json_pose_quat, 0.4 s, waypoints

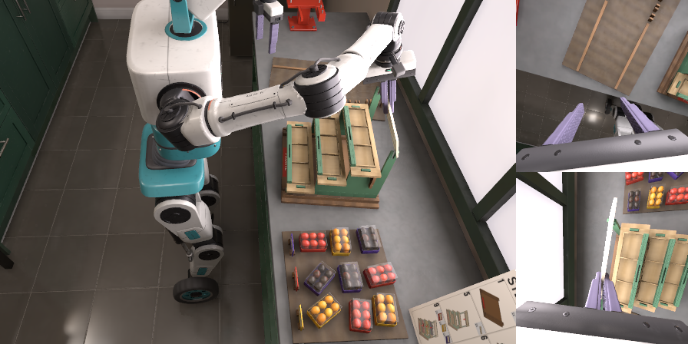R 613 -105 1103, 30 -6 -95, -93 18 -31, 5. L 329 350 1029, 0 1 -100, 34 -94 0, 86. Base. Camera 117 -841 1816, 11 60 -79, 99 -13 4
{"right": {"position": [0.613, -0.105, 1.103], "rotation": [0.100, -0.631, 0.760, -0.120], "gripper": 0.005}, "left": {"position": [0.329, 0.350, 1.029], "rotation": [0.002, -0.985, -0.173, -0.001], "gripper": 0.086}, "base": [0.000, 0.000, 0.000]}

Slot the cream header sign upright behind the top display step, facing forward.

{"right": {"position": [0.613, -0.105, 1.097], "gripper": 0.000}, "left": {"position": [0.330, 0.350, 1.029]}}
